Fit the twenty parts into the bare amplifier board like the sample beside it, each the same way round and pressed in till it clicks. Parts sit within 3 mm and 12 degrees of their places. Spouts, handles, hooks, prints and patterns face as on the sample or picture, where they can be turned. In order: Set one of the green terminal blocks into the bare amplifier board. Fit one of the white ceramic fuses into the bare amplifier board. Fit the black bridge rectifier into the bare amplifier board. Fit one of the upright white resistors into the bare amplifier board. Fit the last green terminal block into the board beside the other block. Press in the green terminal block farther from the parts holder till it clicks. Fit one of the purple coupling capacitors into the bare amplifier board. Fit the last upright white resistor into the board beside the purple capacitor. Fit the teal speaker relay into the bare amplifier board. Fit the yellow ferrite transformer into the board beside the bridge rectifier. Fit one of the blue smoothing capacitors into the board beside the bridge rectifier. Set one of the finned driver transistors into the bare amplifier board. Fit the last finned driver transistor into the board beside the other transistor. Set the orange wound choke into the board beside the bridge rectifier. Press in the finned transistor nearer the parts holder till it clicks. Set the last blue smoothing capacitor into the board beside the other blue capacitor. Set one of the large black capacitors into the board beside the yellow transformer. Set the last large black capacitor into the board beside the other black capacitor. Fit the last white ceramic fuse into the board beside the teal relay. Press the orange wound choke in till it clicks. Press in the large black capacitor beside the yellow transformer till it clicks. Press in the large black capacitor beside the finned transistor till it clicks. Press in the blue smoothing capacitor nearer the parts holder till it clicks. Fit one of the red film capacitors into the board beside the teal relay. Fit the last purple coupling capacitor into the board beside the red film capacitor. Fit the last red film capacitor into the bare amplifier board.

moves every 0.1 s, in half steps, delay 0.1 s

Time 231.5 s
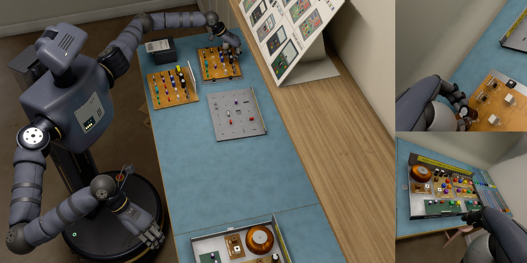C550 R442816414500600500587500451096t515488623i521606624m504606625r487607622l472604602e352802402 L518859666496600501402496517016t515470624i524437625m506440626r490457556l478458551e419802661

Lt501482494i498508497m500512494
Lt501486496i499505498m500509496
L499502502t500495499i500502500m500503499
L500500500t500501500i500499500m500499500
L500500500t500502500i500498500m500498500
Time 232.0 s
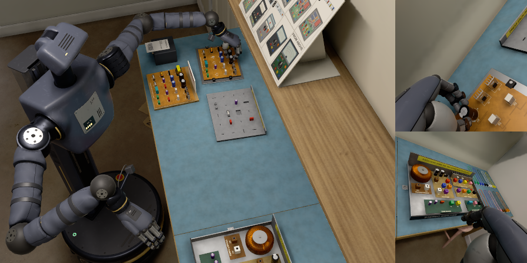C550 R442816414500600500587500451096t515488623i521606624m504606625r487607622l472604602e352802402 L518859666496600501402496517016t515470624i525437625m506440625r490457556l478458551e419802661

L500498500t500503500i500497500m500496500
L500490500t500504500i500496500m500495500
L500480500t500505500i500495500m500492500r500502504l500502504
L498464496t500503500r500501504l500501503
L499452489t500501500i499498500r500502507l501502506e497502500
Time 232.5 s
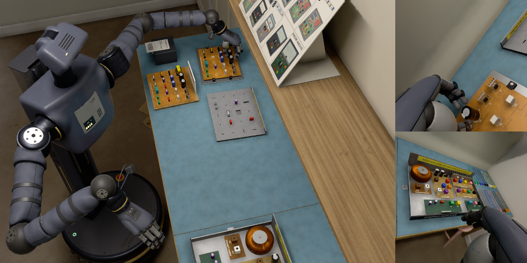C550 R442816414500600500587500451096t515488623i521606624m504606625r487607622l472604602e352802402 L518855666496600501402495517028t515476625i524432625m506433625r490458558l478459553e419802661

L498460475
L499474459r500500504l500500503
L495488448r500500502l500500502
L496494446r500500502l500500502
L497498458
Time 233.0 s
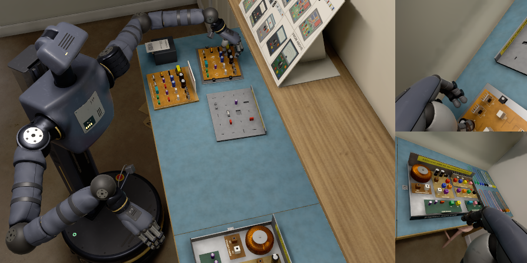C550 R442816414500600500587500451096t515488623i521606624m504606625r487607622l472604602e352802402 L518848656496600501402496517030t515476625i523431625m506430625r490459564l478460558e417801661

L498500475r500500502
L499502489
hold
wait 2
Lt500501500i500498501m500501500
Lt500508501i499489502m500508496
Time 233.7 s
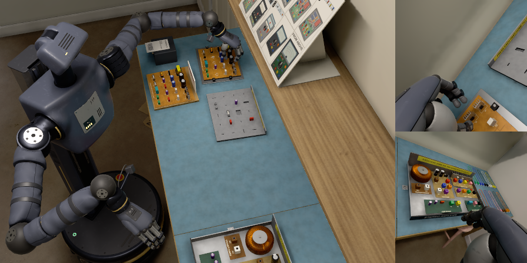C550 R442816414500600500587500451096t515488623i521606624m504606625r487607622l472604602e352802402 L517848651496600501402496517030t515476625i523431625m506430625r490459566l478461559e417801661

Lt500521502i497479502m499519479
Lt500528500i494471499m500525460
Lt500528497i493475497m501517458
Lm501505474
Li497494498m501501490
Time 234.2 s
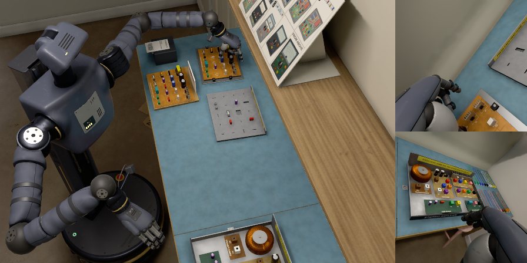C550 R442816414500600500587500451096t515488623i521606624m504606625r487607622l472604602e352802402 L517848651496600501402496517064t515506624i517398625m506457582r490459566l478461559e417801661

Lm500500495
hold
L500500497t500487501i500508501
L498500493t500483502i500511502
L498502485500498500500t500485501i500512501
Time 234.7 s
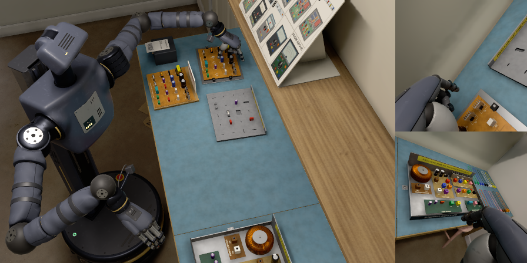C550 R442816414500600500587500451096t515488623i521606624m504606625r487607622l472604602e352802402 L517848651496600501402496517062t515505624i515400625m506456575r490459566l478461559e417801661

L497502473500496500500t500488500i500513500
L497504463498494499500t500489500i500512500e497504500
L497504458498492499500t500487500i500512500e497504500
L495504454500492500500t500488500i500512500
L497504452500492500500t500490500i500512500
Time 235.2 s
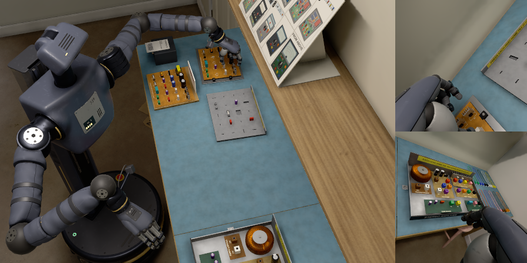C550 R442816414500600500587500451096t515488623i521606624m504606625r487607622l472604602e352802402 L516849640496600500401496511029t515483625i515421626m506456575r490459566l478461559e417801661

L497504452500490500500t500491500i500512500
L497502452501492498500t500491500i500512500
L495504454500492497500t500500499i500502500
L495504454498492499500t501495498i501507498m500500499r500500499e511504496
L495504454500492500500t500497500i500504500m500500499r500501500
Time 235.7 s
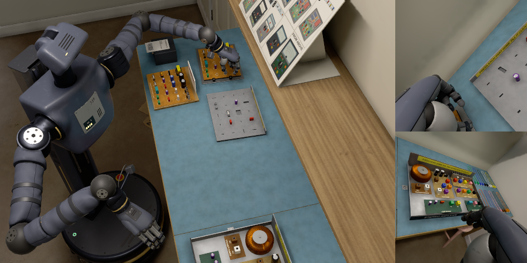C550 R442816414500600500587500451096t515488623i521606624m504606625r487607622l472604602e352802402 L516850628497600500400497504015t515474624i515433626m506456574r490459566l478461559e418799661

L497504452500492500500t500497500m501500500
L497504452500492500500t499498501m500500501
L497504452500492500500t500498500i500503499
L497504452500492500500t501490498i501510497m500500498r500499498l500500499
L495504454500492500500t500499500i500499500m499500500r500499500l501500500
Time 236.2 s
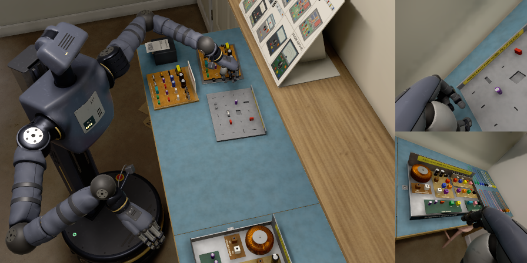C550 R442816414500600500587500451096t515488623i521606624m504606625r487607622l472604602e352802402 L515851615498600500400498496007t515470624i516439625m506456574r490460566l478461559e424798660

L495504454500492497500m500500501
L497504452500492497500m500500501r500500501l500500501
L497504452500492500500
L497504452500492500500
L495504454500490500500
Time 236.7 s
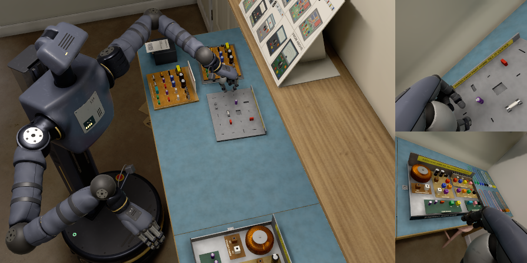C550 R442816414500600500587500451096t515488623i521606624m504606625r487607622l472604602e352802402 L514852602499600500401499488007t515469624i516437625m506456574r490459566l478461560e432794657

L495502454500492500500
L495504454500492500500
L497504452501492498500
L497506455501492498500
L497510460500492500500
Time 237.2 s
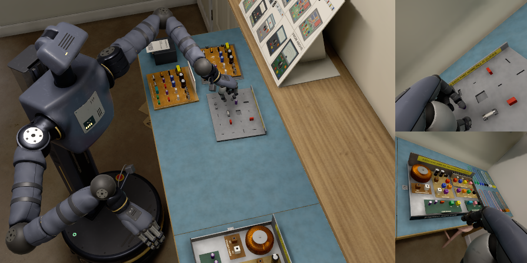C550 R442816414500600500587500451096t515488623i521606624m504606625r487607622l472604602e352802402 L513853589500600500402500480007t515469624i516437625m506456574r490459566l478461560e444789651

L498520469
L499532480500498500500
L498534490500498500500
L498524496
L498514499
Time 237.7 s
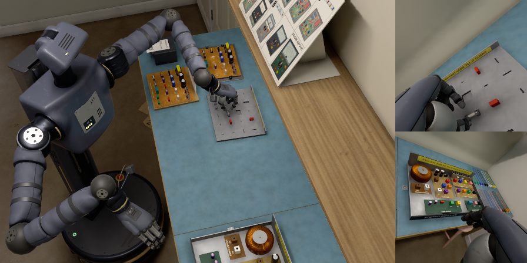C550 R442816414500600500587500451096t515488623i521606624m504606625r487607622l472604602e352802402 L512860582499600500403500476007t515469624i516437625m506456574r490459566l478461560e452787645

L500506500
hold
hold
L499506502
L497514500
L497518500
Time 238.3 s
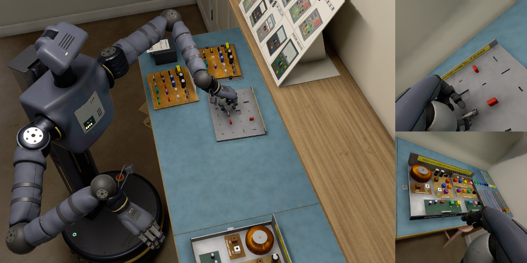C550 R442816414500600500587500451096t515488623i521606624m504606625r487607622l472604602e352802402 L512862582500600500403500476007t515469624i516437625m506456574r490459566l478461560e453787645

L500516500
L500512500
L500508500
L500504500
hold
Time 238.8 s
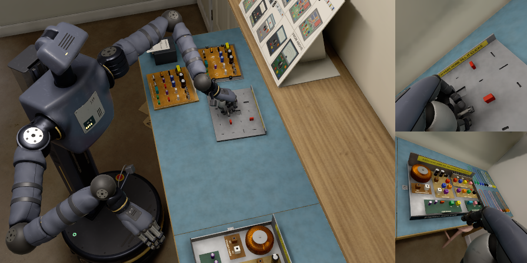C550 R442816414500600500587500451096t515488623i521606624m504606625r487607622l472604602e352802402 L512866582500600500403500476007t515469624i516438625m506456574r490459566l478461560e454788644

Lt500496500i500503500
Lt500495500i500504500
Lt500495500i500504500
Lt500496500i500505500
Lt500496500i501505500
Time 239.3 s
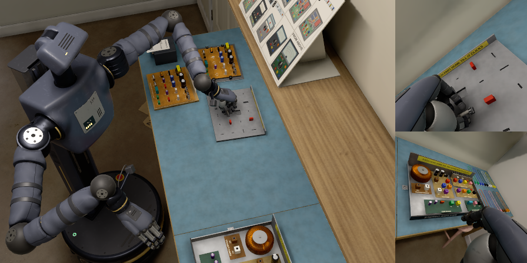C550 R442816414500600500587500451096t515488623i521606624m504606625r487607622l472604602e352802402 L512866582500600500403500476001t515464624i516441626m506456574r490459566l478461560e454788644

Lt500498500i501506500
Lt500501500i501506500
Lt500499500i500505500
Lt501494498i501505497m500500499r500500499l501500499
Lt501488496i501509496m500500497r500500497l501500497
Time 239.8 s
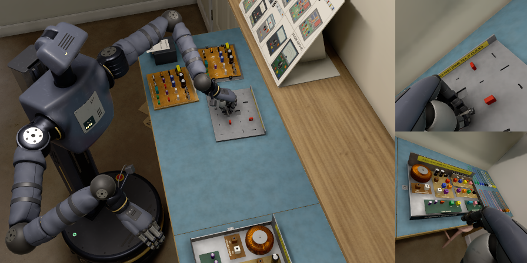C550 R442816414500600500587500451096t515488623i521606624m504606625r487607622l472604602e352802402 L512866582500600500403500476000t515464625i516446626m506456574r490459566l478461560e454788644

Lt502484495i502511495
L500494500t501486495m500500497r500500497
L500486500m500500497r500500497l500500498
L499478504t501488496i502512495m500500497l500500498
L497474513m500500497r500500497l501499498
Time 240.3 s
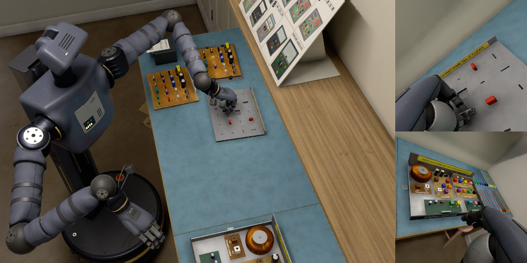C550 R442816414500600500587500451096t515488623i521606624m504606625r487607622l472604602e352802402 L512864582500600500403500476000t515461624i516446625m506456570r490460562l479461556e453788644

L491466532t502488496m500500497r500500497l501499498
L485460551
L480472575m500500497r500499497l500500498
L473488595
L470496604m500500497l500500498
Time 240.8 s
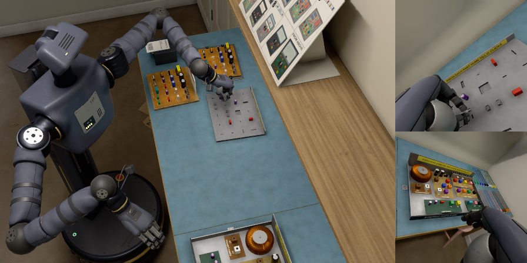C550 R442816414500600500587500451096t515488623i521606624m504606625r487607622l472604602e352802402 L508856597500600500403500476000t515462624i516446625m506456566r491459558l479460553e440791654

L469500606
L469502606500502500500m500499498r499499499l500499499
L469500606
L471500607
L471500607e417506504
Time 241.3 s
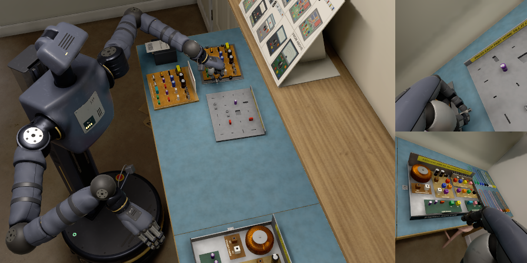C550 R442816414500600500587500451096t515488623i521606624m504606625r487607622l472604602e352802402 L499856626500600500403500477000t515462624i516446625m507455563r490458556l479459551e410796663

L472500605e425504501
L472500605e435494499
L469500606e444490497
L470500604500502500500e454494495
L473504595e467496495
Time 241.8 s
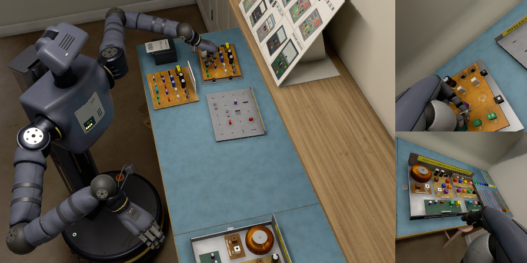C550 R442816414500600500587500451096t515488623i521606624m504606625r487607622l472604602e352803402 L491856656500600500403499477000t515462624i516446625m507455563r490458556l479459551e390795663

L477510584e479496497
L483518562e489504498
L487526539
L494526519
L499520504
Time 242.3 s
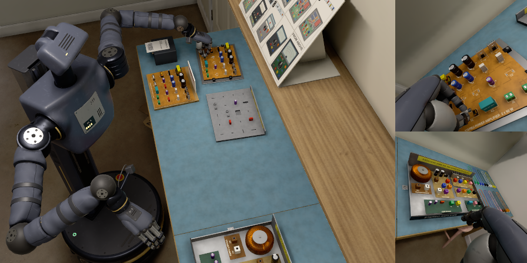C550 R442816414500600500587500451096t515488623i521606624m504606625r487607622l472604602e352803402 L486860674500600500403500478000t515462624i516446625m507455563r490458556l479459551e384795662

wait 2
L500500500
L500500500
hold
L502502501
L502504501500498500500
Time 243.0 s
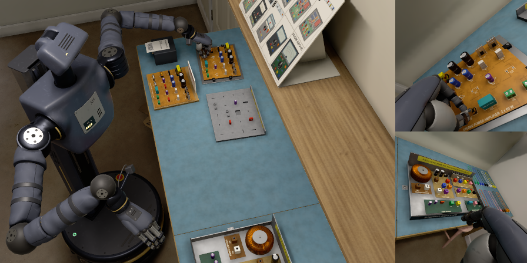C550 R442816414500600500587500451096t515488623i521606624m504606625r487607622l472604602e352803402 L486862674500600500403500478000t515462624i516446625m507455563r490458556l479459551e385796662

L500506500
L500506500
L500508500
L500508500
hold
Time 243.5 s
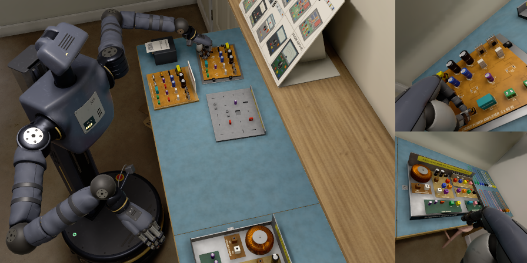C550 R442816414500600500587500451096t515488623i521606624m504606625r487607622l472604602e352803402 L486864674500600500403500477000t515462624i516446625m507455563r490458556l479459551e385796663

hold
L500506500t503484494i503514494r500499500
Lt502484494m500500501
Lt501495498i501505498m500500501r500499500
L500502500t500501500i499499500m500500499r500501500
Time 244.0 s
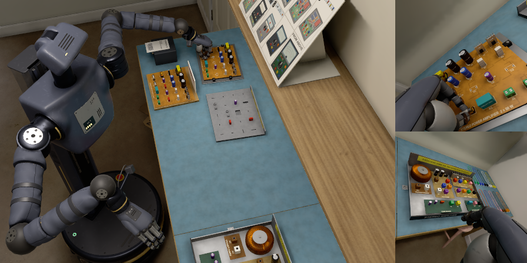C550 R442816414500600500587500451096t515488623i521606624m504606625r487607622l472604602e352802402 L486865674500600500403500477000t515461624i518446625m507455563r490457556l479459551e386796663

L500500500t500503500i499498500m500500499r500501500
L500496500t500504500i499497500
L498488499i499497500
L496482499
L496484499i499498500m500501505r500501502l500500503
L498490499i499498500m500501504r500501506l500501503
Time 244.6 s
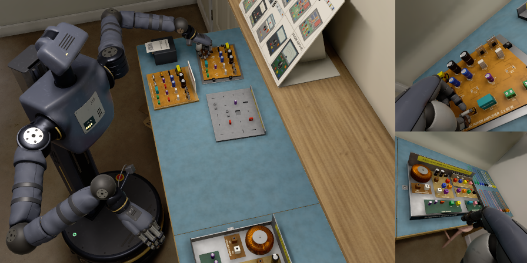C550 R442816414500600500587500451096t515488623i521606624m504606625r487607622l472604602e352803402 L486862674500600500403500477002t515466624i516442625m507455563r490458557l479459551e385796662

Li500498500m500501508l501502506
Li500499500m500500505l500502504
Lt500497500i500504500m500500507r500500505l500501505
Li500504500
Lt500496500i500505500
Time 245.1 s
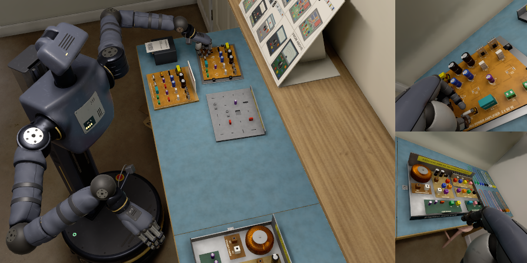C550 R442816414500600500587500451096t515488623i521606624m504606625r487607622l472604602e352802402 L486861674500600500403500477002t515466624i516440625m507456571r490459563l478461558e384795662

Lt500497500i501505500
Lt500497500i501505500
Lt500497501i501505500
Lt500497501
L500508500t500496500
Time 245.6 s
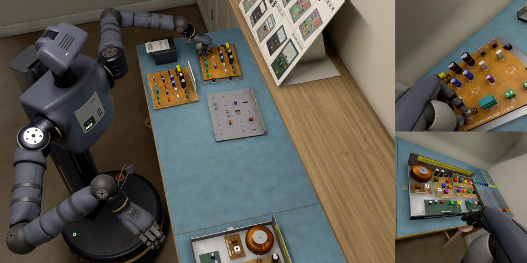C550 R442816414500600500587500451096t515488623i521606624m504606625r487607622l472604602e352803402 L486861674500600500403500477000t515461625i517448626m507456574r490459566l478461560e384795662

L500516500t501491497i501509497m500500499r500500499l501500499
L500518500t501488495i502513495m500500497r500500497l501500497
L500522500t501495498i501506498e498512499
L497526500t501494498i502508497m500500497r500500497
L496530502t501493498m500500497r500499498l500499498
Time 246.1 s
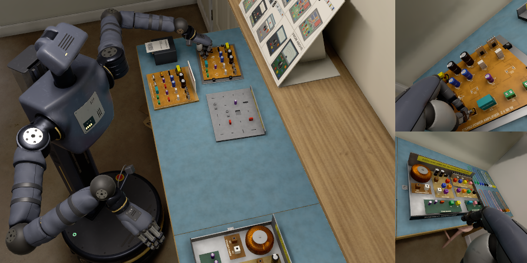C550 R442816414500600500587500451096t515488623i521606624m504606625r487607622l472604602e352802402 L487863673501600500403501477000t515458624i517450625m507456572r490460564l479461557e385796662

L496528502i501508497m500500498l500499499
L496526502
L496512502
L496496502
L496482502
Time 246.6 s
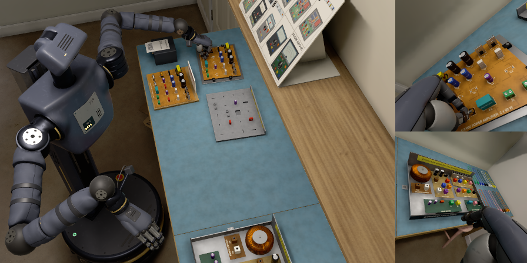C550 R442816414500600500587500451096t515488623i521606624m504606625r487607622l472604602e352803402 L486864673501600500403501477000t514458624i517450625m507456569r490459562l479460556e385797662

L497470500m500500501r500501501
L498470499t502492497
L498478499t502491497i502510497r499500500
L500490500t503489496i502511496m500500499r500500499
Lt503488496i502513495
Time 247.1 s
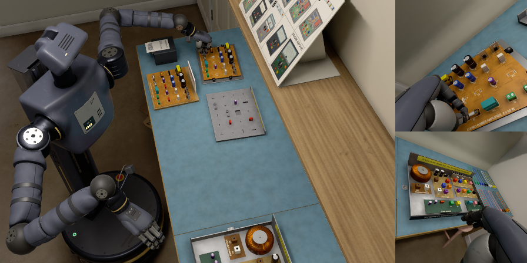C550 R442816414500600500587500451096t515488623i521606624m504606625r487607622l472604602e352802402 L486858673500600500403500477000t514459624i517449625m507456570r490460563l479460556e384794662

Lt502495499i500502499m499500500
Lt502495499i500501500m500500502r500500501l500501501
Lt502496499i500499500m500500503r500500502l500501502
Lt502497499i500498500m500500503r500500503
Lt502496499i500499500l500500502
Lt501497499m500500502
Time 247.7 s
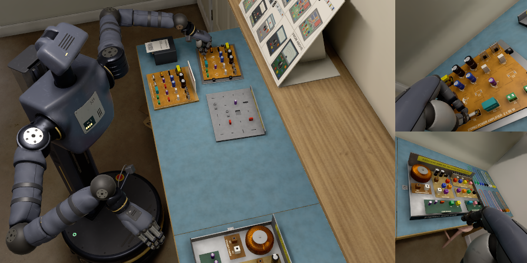C550 R442816414500600500587500451096t515488623i521606624m504606625r487607622l472604602e352802402 L486857673500600500403500477000t513461625i517450625m506456572r490460564l479461558e384794662

Lr500500501
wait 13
Li500498500
hold
Lt501497499
hold
hold
hold
Lt501496499i500499500
Lm500500499
hold
Li500498500
hold
Lt501497499
hold
hold
Lt501496499r500500499
Li500499500
hold
Li500498500l501500499
hold
hold
hold
Lt501497499
hold
hold
Lt501496499
Lm500500499
hold
hold
Li500498500
hold
hold
Lt501497499
hold
hold
Li500498500
Lt501496499r500500499
hold
Lm500500499
Li500498500
Li500498500
Li500498500
Li500498500
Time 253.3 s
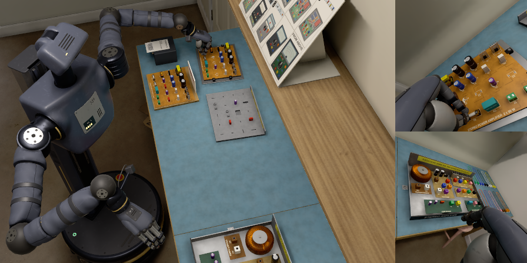C550 R442816414500600500587500451096t515488623i521606624m504606625r487607622l472604602e352802402 L486857673500600500403500477000t514461624i518451625m506456571r491460564l479461557e384794662

Lt501497499i500498500
Li500498500
Li500498500
Li500498500
Lt501496499i500498500l500500499
Li500498500
Li500498500
Li500498500r499500499
Li500498500
Li500498500
Li500498500
Li500498500
Lt501497499i500498500
Li500498500
Li500498500
Li500498500
Li500498500m500500499
Li500498500r500499500
Li500498500
Li500498500
Li500498500
Li500498500
Li500498500
Li500498500r500500499
Li500498500
Li500498500
Li500498500
Li500498500
Li500498500
Li500498500
Li500498500
Li500498500
Li500498500
Li500498500
Li500498500
Li500498500
Li500498500
Li500498500
Li500498500
Li500498500
Li500498500
Li500498500
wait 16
L503496508
L510490516500504500500
L518490531500506500500e519506503
L524492542500508500500t501496499e529510504
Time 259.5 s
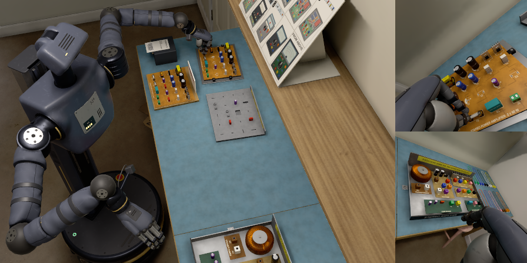C550 R442816414500600500587500451096t515488623i521606624m504606625r487607622l472604602e352802402 L487856675500600500402500478000t514462624i519451625m506456570r490459562l479461557e385794663

L527498548500510500500e534512503
L526506546500510500500e536518502
L519510536500506500500e528514501
L511508520501504498500
L503512508
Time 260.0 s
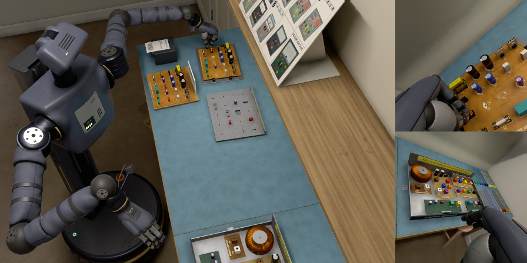C550 R442816414500600500587500451096t515488623i521606624m504606625r487607622l472604602e352802402 L494857687499600499401499486000t514461624i519451625m506456570r490459562l479461557e394797663

L500516503
L500520500
L500524500
L497534500t501492497i500501499r500500501
L496540502499500504500t502483494i501511494r500500499l500499499
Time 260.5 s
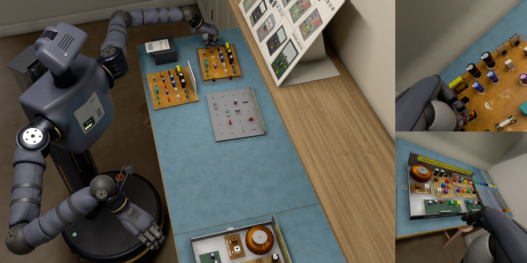C550 R442816414500600500587500451096t515488623i521606624m504606625r487607622l472604602e352802402 L495859688502600500401502487000t514462624i519452625m506456570r490459562l479461557e395799663

L495542503t502489497i500502499m500500499
L494538500t502488497i499503499
L492520501t503487497
L493504505
L496488507t505493498i500501499m500500501r500500501
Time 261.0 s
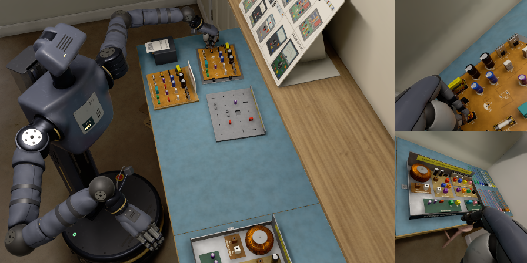C550 R441817413500600501587500451096t515488623i521606624m504606625r487607622l472604602e352803402 L495859687501600500401501487000t511460624i518453624m506456569r490459561l478460556e396799663

L498474506t504496499i499498500m500500502r500500502l501501501
L498468499t504497500m500500503r500500503l501501502
L498476496t504493499i499502499
L501488498t504493499i499501500
L502498501t504497500i499497501m500500501r500500501l500500501
